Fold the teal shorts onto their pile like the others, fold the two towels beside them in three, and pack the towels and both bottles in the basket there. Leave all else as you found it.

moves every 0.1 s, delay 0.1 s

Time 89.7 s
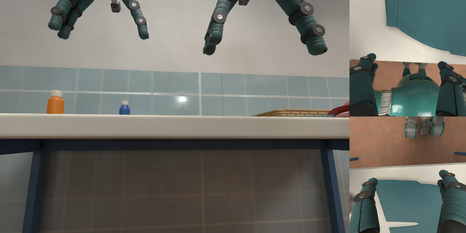C491 R531468294501600500400501492126t500425646i512574647m488574647e599436301 L466450312501600501600499508126t500575645i512426647m488426647e404427290 E496491

hold
R500499500 L500499500
R500496499e498499503 L500495499e500496499
R500491499e497498504 L500491499e500491498
R500487499e497494503 L500487499e500487497
R500485499e497490502 L500485499e501484497
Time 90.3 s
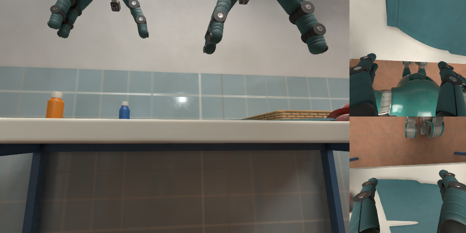C491 R531467294501600500400501492126t500425646i512574647m488574647e598437302 L466450312501600501600499508126t500575645i512426647m488426647e404426289 E496491

R500481500e498486500 L500481499e501480496
R500478500e497483500 L500478500501500500500e502478496
R500475500e497482499 L500475500e503477495
R500475500501500500500e496482499 L500475500e504478496
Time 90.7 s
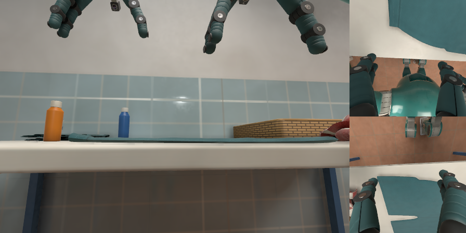C491 R531467294501600500400501492126t500425646i512574647m488574647e597439302 L466450312501600501600499508126t500575645i512426647m488426647e405426287 E496491

R500479500e497483499 L500478500e503479496
R500481500e499483499 L501480500e502480496
R500481500e499483498 L501481500e502480497
R500480500e498482498 L500480500e501480496
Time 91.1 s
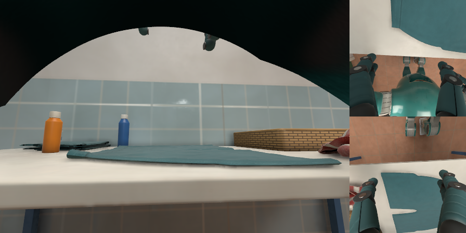C491 R531466294500600501400501492126t500425646i512574647m488574647e596441302 L466448311501600501600499508126t500575645i512426647m488426647e406426286 E496491

R500480500e499483498 L500481500e501480496
R500480500e498483499 L500480501e502480497
R500479500e498482499 L500479501e502479496
R500480501e499481498 L500479500e501479496
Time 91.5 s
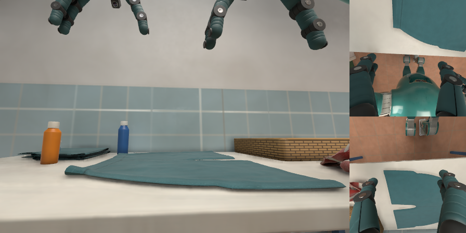C491 R531466294500600501400501492126t500425646i512574647m488574647e596441301 L466448311501600501600499508126t500575645i512426647m488426647e407425284 E496491

R500479500e499481498 L500479500e501479496
R500479500e499481498 L500479500e501479496
R500478500e498481498 L500479500e502479496
R500481500e499482498 L500481500e501481497
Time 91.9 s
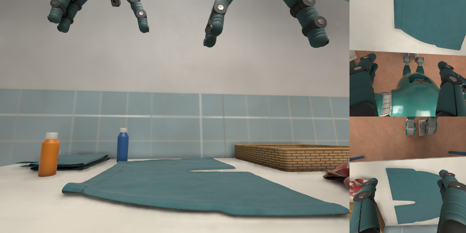C491 R531465293500600501400500492126t500425646i512574647m488574647e595441299 L466447311501600501600499508126t500575645i512426647m488426647e408424282 E496491

R500480500e499481497 L500480500e501480497
R500480500e500480497 L500479500e501479497
R500479500e500479496 L500478499e501478496
R500477499e500478496 L500477499501500500500e502477495
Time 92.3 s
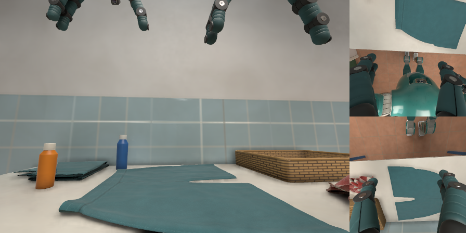C491 R531465292500600501400501492126t500425646i512574647m488574647e595443297 L466447310501600501600499508126t500575645i512426647m488426647e408425280 E496491

R500478499e500479496 L500478499e502479496
R500479500e500479495 L500479499e502479496
R500481500501500500500e500480495 L500481500e502480496
R500482500e501481495 L500482500e502481497
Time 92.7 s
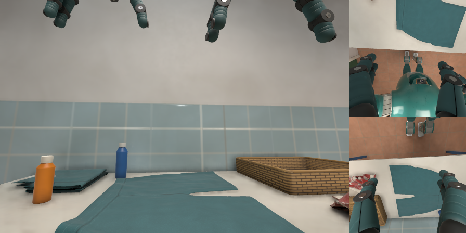C491 R531465291500600501400500492126t500425646i512574647m488574647e595443294 L466447308501600502600499508126t500575645i512426647m488426647e409425277 E496491

R500481499e501480494 L500481499e502481497
R500479499e500478493 L501478499e503478495
R500479499e501478492 L501478499e503478494
R500479500e500478491 L500478500e503478493
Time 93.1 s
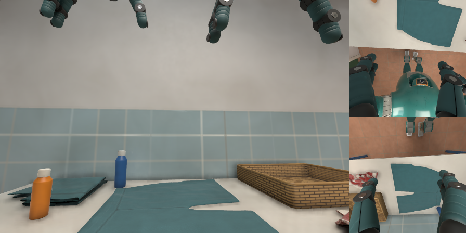C491 R531467289500600502400500492126t500425646i512574647m488574647e596443289 L466449306501600502600499508126t500575645i512426647m488426647e410426273 E496491

R500479500e500478490 L500479500e504478492
R500480500e500479489 L500480500e504479491
R501482500e501480487 L500483500e505480490
R501486501e501481486 L500486501e506482489
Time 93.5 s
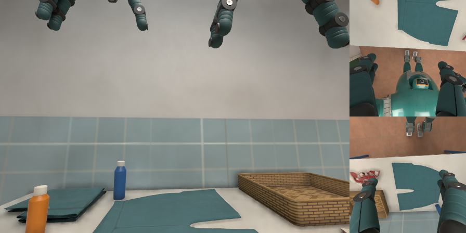C491 R531470288500600501400500492126t500425646i512574647m488574647e596447285 L466452305501600502600499508126t500575645i512426647m488426647e412430269 E496491

R500491502e500485486 L500491502e506486490
R500495502499500500500e499491490 L500495503499500500500e506491493
R500498503499500500500e499496495 L500499504e504496497
R500503503 L499504504499500500500
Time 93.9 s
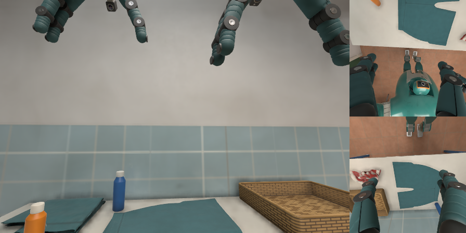C491 R531476288500600500400500492126t500425646i512574647m488574647e596452278 L466458305501600501600499508126t500575645i512426647m488426647e415435264 E496491

R500499501500500500500
L500496498
hold
hold
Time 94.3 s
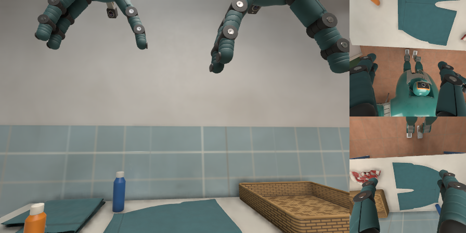C491 R531477289500600499400500492126t500425646i512574647m488574647e596452279 L466459306501600500600499508126t500575645i512426647m488426647e415435264 E496491

E500543
hold
hold
L500498499
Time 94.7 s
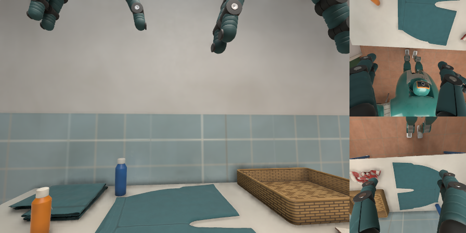C497 R531474288500600499400500492126t500425646i512574647m488574647e596450278 L466457305501600501600499508126t500575645i512426647m488426647e415432263 E496498

hold
R500499500
E501507
E504529
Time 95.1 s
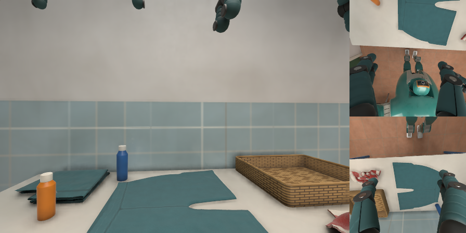C500 R531473287500600500400500492126t500425646i512574647m488574647e596449278 L466455305501600501600499508126t500575645i512426647m488426647e415431263 E496500

E508561
E511591
E513607
E513604
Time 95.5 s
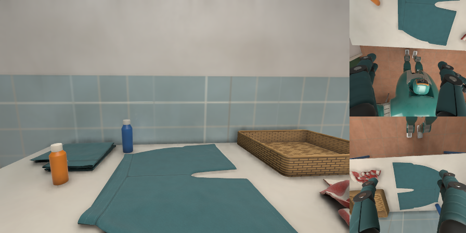C515 R533467286500600500400500495126t500425646i512574647m488574647e597442274 L468449305501600501600499505126t500575645i512426647m488426647e416425265 E497515

E511580
hold
hold
hold
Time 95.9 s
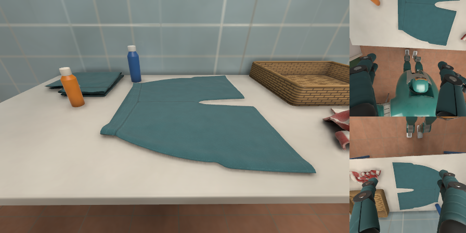C533 R535459286500600500400500499126t500425646i512574647m488574647e599435272 L472442307501600501600499501126t500575645i512426647m488426647e418417269 E500533

hold
hold
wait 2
E494500
E474500
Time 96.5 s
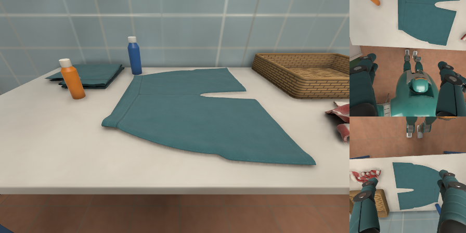C534 R535458286500600500400500499126t500425646i512574647m488574647e599434272 L471441308501600501600499501126t500575645i512426647m488426647e418417269 E500535

E442498
E409496
E385495
E376495
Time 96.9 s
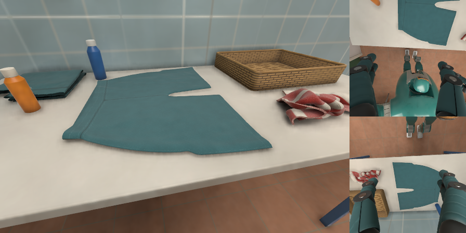C534 R519459293500600500404500473126t500425646i512574647m488574647e585434296 L452441298501600501596499527126t500575645i512426647m488426647e410417247 E485534

E385495
E410496
E446497
hold
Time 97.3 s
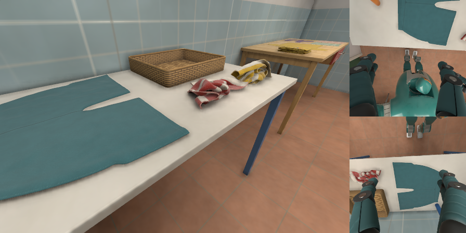C533 R486459294500600500428500431126t500425646i512574647m488574647e542435328 L424442267500600501572499569126t500575645i512426647m488426647e411417202 E457533

hold
hold
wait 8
E502501
E518504
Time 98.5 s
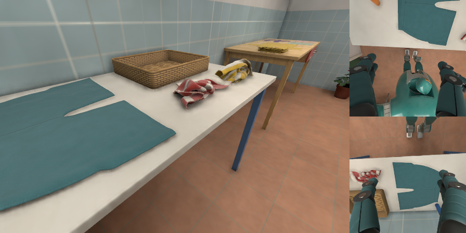C533 R484459294500600500430500429126t500425646i512574647m488574647e539435329 L423442264500600501570499571126t500575645i512426647m488426647e412418199 E455533

E547510
E582516
E610522
E623525
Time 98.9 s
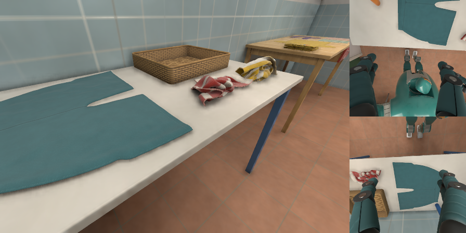C535 R499458296500600500416500446126t500425646i512574647m488574647e560434318 L433441281500600501584499554126t500575645i512426647m488426647e408416219 E468536

E620524
E599520
E564513
hold
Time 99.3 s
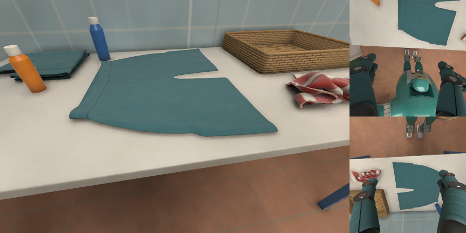C541 R531456289500600500400500491126t500425646i512574647m488574647e596432280 L466438306501600501600499508126t500575645i512426647m488426647e415414264 E496541

hold
hold
hold
hold
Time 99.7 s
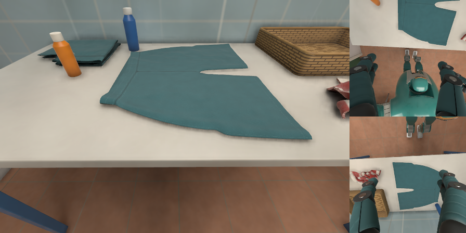C542 R535456287500600500400500499126t500425646i512574647m488574647e599431273 L471438309501600501600499501126t500575645i512426647m488426647e418414270 E500542

hold
R503500501500497500500t500501500i500499500m500499500 L498502502500497500500t500499500i500501500m500501500
R507501503500494500500t500504501i500497501m500497501e505500496 L496504503500494500500t500495501i500504501m500504501e497497497
R512502505500491500500t500503500i500497500m500497500e510498492 L494507505500490500500t500497500i500503500m500503500e495495494
R514503505500488500500t500505502i500496501m500496501e512497489 L493509506500487500500t500495502i500504502m500504502e494494493
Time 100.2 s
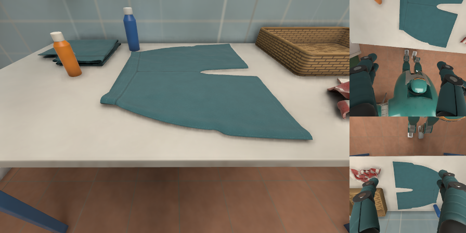C542 R537456288500600500400500492126t500427646i512572647m488572647e600432272 L470440310501600501600499507126t500572646i512428647m488428647e417414270 E500542

R515505506500486500500t500514504i500489503m500489503e513497489 L492513507500486500500t500486504i500511503m500511503e493495494
R514507506500486500500t500503499i500497499m500497499e513497489 L492513507500487500500t500497499i500503499m500503499e493495493
R514509506500487499500e512498489 L492516507500486500500e493500497
R514508505501487500500t500496497i500501498m500501498e512497488 L493515507500486500500t500503497i500498498m500498498e493503499
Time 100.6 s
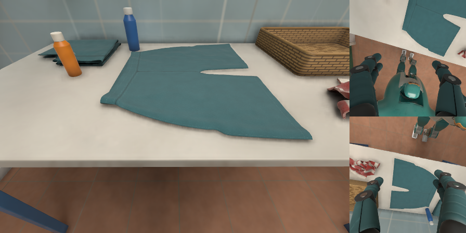C542 R543459290500600499404500472112t500436648i512564648m488564648e606431268 L467445313500600500596500527112t500564648i512436648m488436648e414412267 E500542

R513511505501486500500t500501499i500498499m500498499e512499488 L493518506500487500500t500499499i500502499m500502499
R513514505500486500500t500504500i500496500m500496500e510500490 L493520506500487500500t500496500i500504500m500504500
R512513505500486500500t500505500i500496500m500496500e510499489 L493518506500486500500t500495500i500504500m500504500
R512516505500487500500t500504500i500496500m500496500e509501491 L493523507499486500500i500504500m500504500
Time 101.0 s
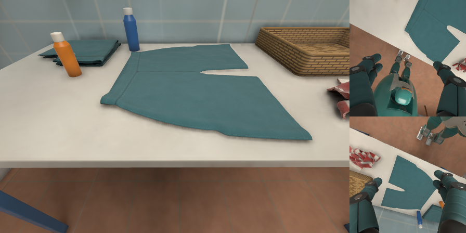C542 R549464293500600500412500453110t500436646i512563647m488563647e611430263 L464453315501600501589499547110t500564646i512437647m488437647e411413266 E500542

R511517505500487500500i500496500m500496500e509504493 L495522506500486500500i500504500m500504500
R511518505500486500500t500506500i500496500m500496500e508507495 L495523506501487500500t500495500i500504500m500504500
R510519505500486500500t500502500i500495500m500495500 L494524506500487500500t500498500i500504500m500504500
R509519504501487500500t500506500i500495500m500495500 L495524505500486500500t500494500i500504500m500504500
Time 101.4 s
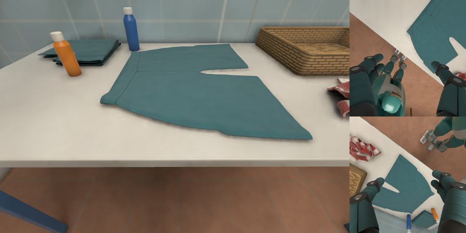C542 R554471295500600500423500436100t500441646i512558647m488558647e615432259 L461463318500600500577499564101t500559646i512441647m488441647e408417268 E500542

R509522504500487500500t500501500i500495500m500495500 L495527505500486500500t500498500i500504500m500504500
R509523504500486500500t500506500i500495500m500495500 L495527506500487500500t500494500i500504500m500504500
R508523504500486500500t500507500i500495500m500495500 L496528506500487500500t500493500i500505500m500505500
R507524504500487499500t500506500i500495500m500495500 L496528505500486500500t500494500i500505500m500505500
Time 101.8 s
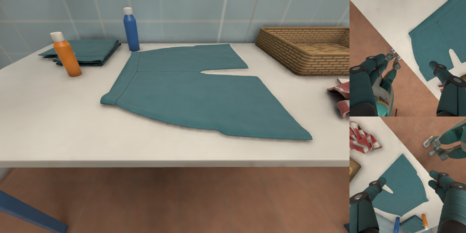C542 R558482297500600500440500420087t500447646i512552647m488552647e619438258 L459476320500600500560500580089t500553646i512447647m488447647e405422269 E500542

R507525504500487500500t500506500i500495500m500495500 L496529505500486500500t500494500i500505500m500505500
R506525503500486500500i500495500m500495500 L496530505500486500500t500497500i500505500m500505500
R506526503501486500500t500506500i500495500m500495500 L497530505500487500500t500495500i500505500m500505500
R505527503501487500500i500495500m500495500 L497530505500487500500i500505500m500505500
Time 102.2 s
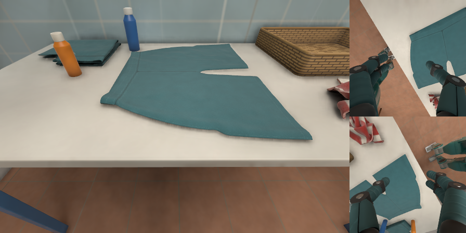C542 R560492298500600500456500410077t500452646i512547647m488547647e621442257 L458488322500600500544500590079t500548646i512452647m488452647e404425271 E500542

R505528503500487500500t500501500i500495500m500495500 L498532504500486500500t500494500i500505500m500505500
R504528503500486500500t500504500i500495500m500495500 L498532504500486500500i500505500m500505500
R503528503500486500500t500501499i500495500m500495500e502509501 L498532504500487500500t500494500i500505500m500505500e502509505
R503529503500487499500t500506499i500495500m500495500e501508501 L498532505501487500500i500505500m500505500
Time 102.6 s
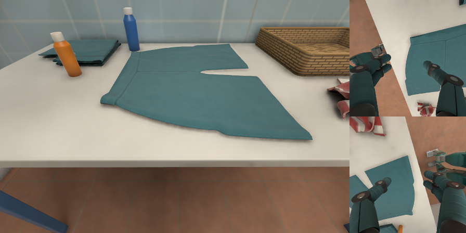C542 R562505300500600500478500403066t500457646i512540647m488540647e623448257 L457503324500600499523500597066t500541646i512458647m488458647e404431273 E500542

R502529503500487500500i500495500m500495500 L499533505501486500500t500496500i500505500m500505500
R502529503500487500500t500505500i500495500m500495500 L499533504500486500500t500495500i500505500m500505500
R502531503500488500500t500505500i500496500m500496500 L499534504500489500500t500495500i500505500m500505500
R501532502500491500500t500502500i500499500m500499500 L499535504500491500500i500502500m500502500
